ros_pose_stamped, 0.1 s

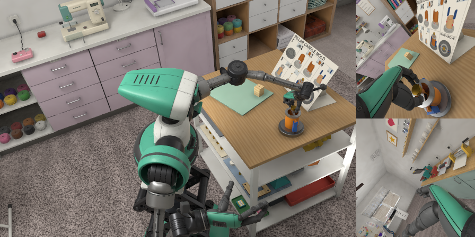R 351 -363 513, 53 85 9, 85 -52 -4, 96, tips 15 -12 123, 21 106 124, 4 106 125, -13 107 122, -28 104 102. L 564 437 160, 0 0 -100, 42 -91 0, 34, tips 15 -22 125, 24 -71 125, 6 -71 125, -10 -40 66, -21 -39 59. Base. Camera 368 -942 1369, -23 71 -67, 97 18 -14
right_pose: {position: {x: 0.3514, y: -0.3625, z: 0.5127}, orientation: {x: -0.598, y: -0.316, z: -0.636, w: 0.371}}
right_gripper: {position: 0.0960}
right_thumb: {thumb_x: 0.0150, thumb_y: -0.0120, thumb_z: 0.1231}
right_index: {index_x: 0.0211, index_y: 0.1056, index_z: 0.1242}
right_middle: {middle_x: 0.0040, middle_y: 0.1063, middle_z: 0.1253}
right_ring: {ring_x: -0.0125, ring_y: 0.1067, ring_z: 0.1216}
right_little: {little_x: -0.0281, little_y: 0.1044, little_z: 0.1022}
left_pose: {position: {x: 0.5645, y: 0.4367, z: 0.1598}, orientation: {x: 0.976, y: 0.217, z: 0.000, w: 0.000}}
left_gripper: {position: 0.0343}
left_thumb: {thumb_x: 0.0152, thumb_y: -0.0220, thumb_z: 0.1247}
left_index: {index_x: 0.0239, index_y: -0.0715, index_z: 0.1255}
left_middle: {middle_x: 0.0063, middle_y: -0.0711, middle_z: 0.1252}
left_ring: {ring_x: -0.0096, ring_y: -0.0402, ring_z: 0.0656}
left_little: {little_x: -0.0214, little_y: -0.0394, little_z: 0.0594}
base: {forward: 0.0000, left: 0.0000, turn_left: 0.000}

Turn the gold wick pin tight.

left_pose: {position: {x: 0.5635, y: 0.4377, z: 0.1595}, orientation: {x: 0.978, y: 0.208, z: -0.004, w: -0.001}}
left_gripper: {position: 0.0312}
left_thumb: {thumb_x: 0.0152, thumb_y: -0.0250, thumb_z: 0.1247}
left_index: {index_x: 0.0239, index_y: -0.0685, index_z: 0.1255}
left_middle: {middle_x: 0.0063, middle_y: -0.0691, middle_z: 0.1252}
left_ring: {ring_x: -0.0096, ring_y: -0.0402, ring_z: 0.0653}
left_little: {little_x: -0.0209, little_y: -0.0395, little_z: 0.0590}
base: {forward: 0.0000, left: -0.0002, turn_left: 0.000}
